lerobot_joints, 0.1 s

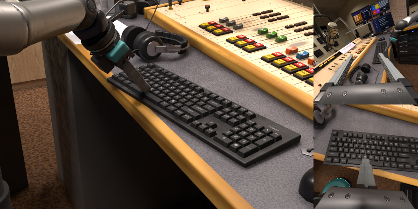R joints -21 76 1 135 -137 54 42, 371 -272 34, 60 12 -79, 18 -98 -1, 0. L joints -7 50 10 141 99 -43 132, 341 84 234, 48 -87 -11, -85 -44 -29, 80. Torso joints 351. Camera 43 -1036 390, 38 82 -43, 90 -43 -1
{"right_j1.pos": -20.7, "right_j2.pos": 76.4, "right_j3.pos": 0.8, "right_j4.pos": 134.9, "right_j5.pos": -137.1, "right_j6.pos": 54.4, "right_j7.pos": 41.7, "right_grip.pos": 0, "left_j1.pos": -7.3, "left_j2.pos": 49.6, "left_j3.pos": 10.1, "left_j4.pos": 140.6, "left_j5.pos": 98.8, "left_j6.pos": -43.2, "left_j7.pos": 131.5, "left_grip.pos": 100, "t1.pos": 351.3}

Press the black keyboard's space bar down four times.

{"right_j1.pos": -21.1, "right_j2.pos": 75.6, "right_j3.pos": 0.2, "right_j4.pos": 134.5, "right_j5.pos": -138.3, "right_j6.pos": 53.9, "right_j7.pos": 41.5, "right_grip.pos": 0, "left_j1.pos": -7.3, "left_j2.pos": 49.6, "left_j3.pos": 10.0, "left_j4.pos": 140.6, "left_j5.pos": 98.8, "left_j6.pos": -43.2, "left_j7.pos": 131.5, "left_grip.pos": 100, "t1.pos": 351.3}
